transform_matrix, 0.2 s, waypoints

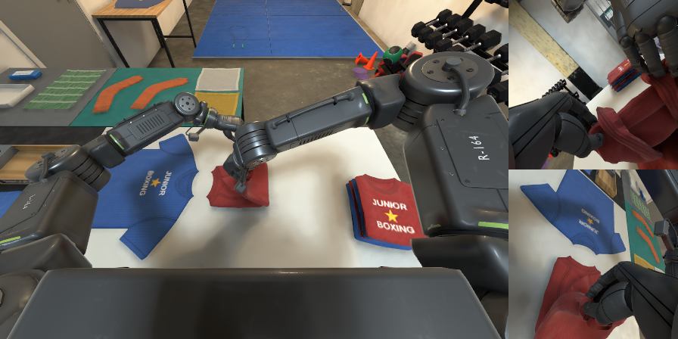R 379 37 182, 0 -27 -96, 50 83 -23, 0, tips 13 35 103, 17 48 105, 4 47 105, -11 43 102, -23 44 92. L 527 41 181, 0 -37 -93, 0 93 -37, 3, tips 13 -33 103, 17 -49 105, 4 -49 104, -11 -46 103, -23 -46 92. Base. Head 0 57. Camera 125 0 621, 55 0 -84, 0 -100 0
right matrix: -0.866 0.500 -0.001 0.379 0.482 0.834 -0.269 0.037 -0.134 -0.234 -0.963 0.182; gripper: 0.000; thumb: 0.013 0.035 0.103; index: 0.017 0.048 0.105; middle: 0.004 0.047 0.105; ring: -0.011 0.043 0.102; little: -0.023 0.044 0.092
left matrix: -1.000 -0.005 -0.002 0.527 -0.004 0.930 -0.366 0.041 0.003 -0.366 -0.930 0.181; gripper: 0.003; thumb: 0.013 -0.033 0.103; index: 0.017 -0.049 0.105; middle: 0.004 -0.049 0.104; ring: -0.011 -0.046 0.103; little: -0.023 -0.046 0.092
base: 0.000 0.000 0.000
head: -0.001 0.990

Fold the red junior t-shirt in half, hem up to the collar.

right matrix: -0.864 0.504 0.002 0.379 0.488 0.837 -0.249 0.051 -0.127 -0.214 -0.969 0.173; gripper: 0.001; thumb: 0.014 0.043 0.100; index: 0.017 0.042 0.103; middle: 0.004 0.045 0.104
left matrix: -1.000 -0.004 0.000 0.526 -0.003 0.939 -0.344 0.055 0.001 -0.344 -0.939 0.172; gripper: 0.000; thumb: 0.014 -0.040 0.100; index: 0.017 -0.043 0.103; middle: 0.004 -0.048 0.104; ring: -0.011 -0.045 0.103
head: -0.009 0.989
